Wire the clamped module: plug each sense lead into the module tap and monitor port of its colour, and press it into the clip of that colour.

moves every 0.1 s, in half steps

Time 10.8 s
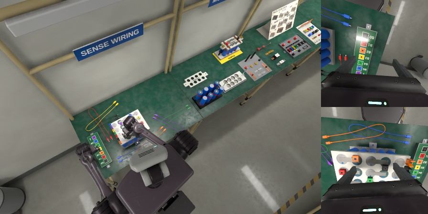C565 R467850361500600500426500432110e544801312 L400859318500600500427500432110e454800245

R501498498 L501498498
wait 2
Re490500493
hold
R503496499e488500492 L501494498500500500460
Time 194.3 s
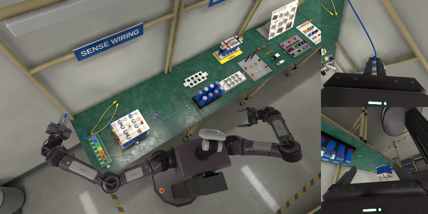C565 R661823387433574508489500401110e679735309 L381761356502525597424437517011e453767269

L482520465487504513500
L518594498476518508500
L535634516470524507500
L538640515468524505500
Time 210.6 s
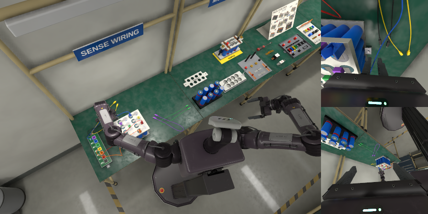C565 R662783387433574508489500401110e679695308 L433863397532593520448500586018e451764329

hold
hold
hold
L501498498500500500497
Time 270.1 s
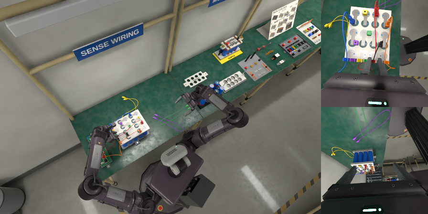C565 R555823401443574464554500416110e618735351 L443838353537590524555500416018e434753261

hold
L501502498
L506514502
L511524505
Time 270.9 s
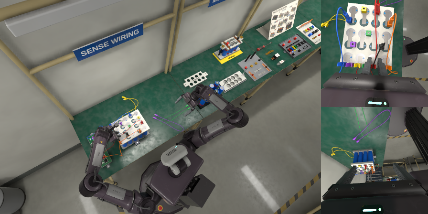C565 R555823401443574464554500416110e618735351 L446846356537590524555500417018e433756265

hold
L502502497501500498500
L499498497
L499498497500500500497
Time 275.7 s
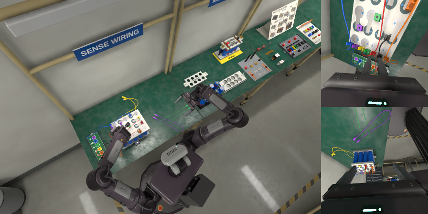C565 R555823401443574464554500416110e618735350 L443839348480597516574526439018e445740270

L464474467505432503500
L463478469506432506500
L467480469507430507500e505494503
L475482472509430504500e505496508
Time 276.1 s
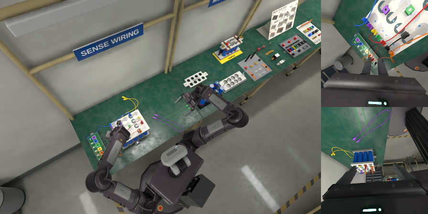C565 R555823401443574464554500416110e618735351 L435834342470595507594531485018e446739268

L491494485508434495500
L510508499505436484500
L526522515506444476500
L537528524508454469500
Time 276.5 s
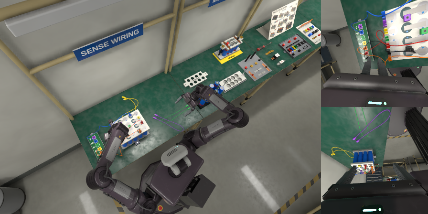C565 R555823401443574464554500416110e618734351 L436835342478598499592521532018e444743272

L539528525507464471500
L532522521504470476500
L524516515504480483500
L518514509503488488500
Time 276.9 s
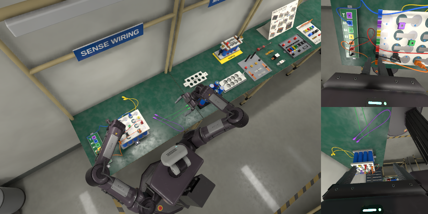C565 R555823401443574464554500416110e618734351 L443841347497600499585503553018e440750275

L509508504502494494500
L501502498501498498500
hold
hold
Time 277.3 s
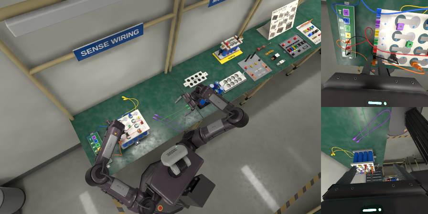C565 R555823401443574464554500416110e618734351 L444842348500600500583500555018e440752275

hold
hold
L502516497
L500534496
L500540496
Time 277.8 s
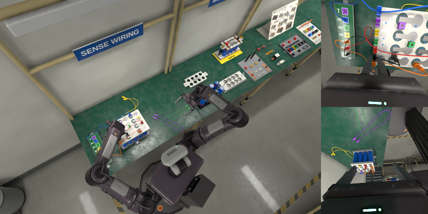C565 R555823401443574464554500416110e618734351 L444846347500600500583500555018e439754276

L501534498
L502532497
L500528496
L500518496
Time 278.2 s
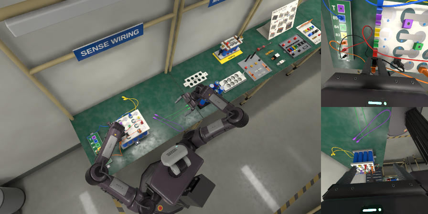C565 R555823401443574464554500416110e618734351 L444853347500600500583500555018e437758277

L499506497
hold
hold
hold
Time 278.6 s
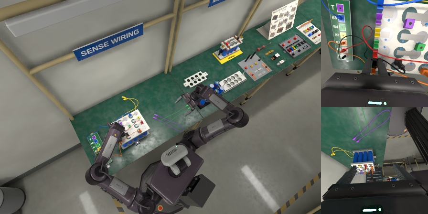C565 R555823401443574464554500416110e618734351 L444854347500600500583500555018e437758277

L499498497
L497496501
L495492504
L495484504
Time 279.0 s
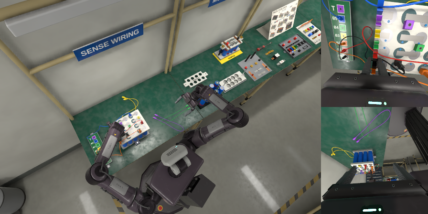C565 R555823401443574464554500416110e618734351 L444853348500600500583500555018e438758278

L500476500
L502468497
L504462493
L504460491e508476491
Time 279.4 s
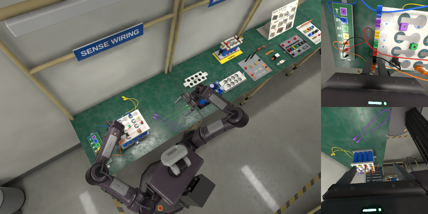C565 R555823401443574464554500416110e618734351 L444847348500600500583500555018e439755276

L503464492e508478491
L503478495501500498500
hold
R499498497
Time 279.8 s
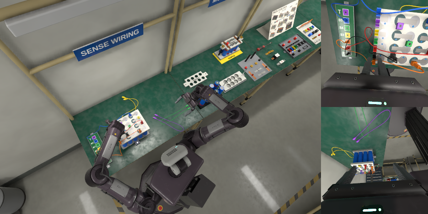C565 R555823401443574464554500416110e618734351 L444842347500600500583500555018e439752275

hold
hold
hold
L500500496
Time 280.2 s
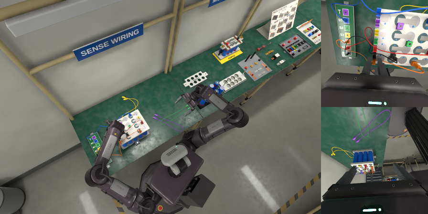C565 R555823401443574464554500416110e618734351 L444842347500600500583500555018e439752275

hold
hold
hold
L497474491503502502503
L488452478509502504500
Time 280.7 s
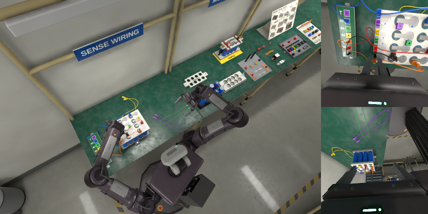C565 R555823401443574464554500416110e618734351 L444838347499600502584499555018e439751273

L468462451524506506500
L450486427538508511500e455508345
L442498417546510510500e468520322
L443500418546510510500
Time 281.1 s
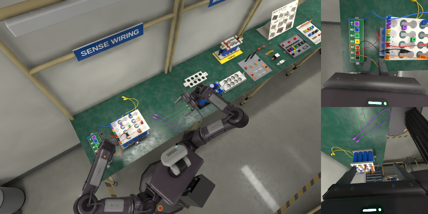C565 R555823400443574464554500416110e618734350 L433835331493595531587491548021e432751243

L448500421543510511500
L452500426540508512500
L453500429538508511500
L452500426538508511500
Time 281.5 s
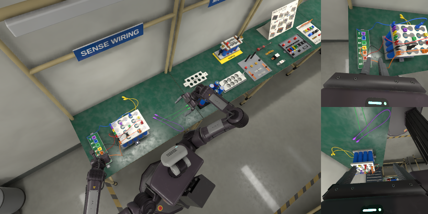C565 R555823400443574464554500416110e618734351 L422835316489580558591485538021e436769205

L452500426539506513500
L452498426541506514500
L446498415544506517500e624598408
L437496402549506520500
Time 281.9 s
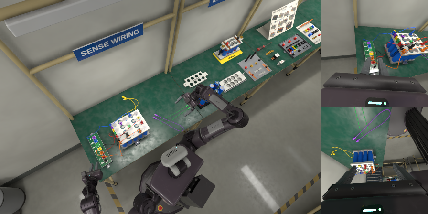C565 R555823400443574464554500416110e618734351 L411835298484556581595485529021e458794180

L434494393549506520500
L441490393548506522500e586542474
L457484389537506519500e570528483
L479474382524506515500e558514488
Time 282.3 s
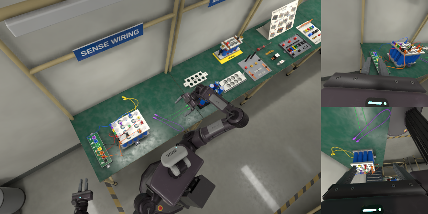C565 R555823400443574464554500416110e618735351 L399832274482526595598492520021e479803173

L503462381507508512500e556492486
L521456383495508508500e552476486
L531456394488506504500
L533458409484506502500
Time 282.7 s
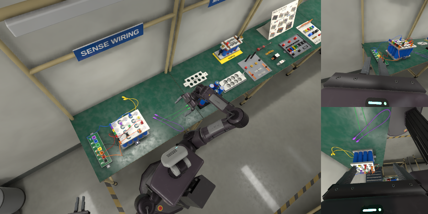C565 R555823400443574464554500416110e618734351 L403824249485528595599498516021e492799170

L527466429486506503500
L520474451490506501500
L512486474
hold
